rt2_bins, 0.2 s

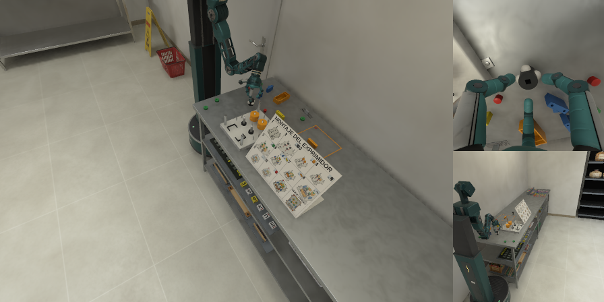R 474 50 66, 0 1 -100, -63 78 0, 54, tips 0 -35 153, 30 18 153, -31 18 152. Base. Camera 1411 -731 1005, -52 33 -79, 50 86 3

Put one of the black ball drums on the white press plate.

0 128 128 119 128 128 128 171 128 130 127 125 126 128 130 127 128 128 128 128
